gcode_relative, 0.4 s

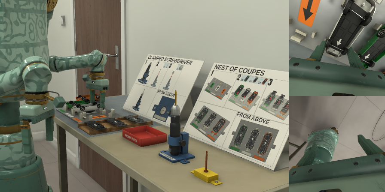R 309 -278 66, -1 0 -100, 0 -100 0, 110. L 225 363 42, -1 -3 -100, -89 46 -1, 59. Base. Camera 875 -1180 406, -26 95 -19, 96 26 0

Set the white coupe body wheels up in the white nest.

T2 G91 G1 X-0.7 Y-0.1 Z-0.8 A0.0 B0.0 C0.0 S69.8
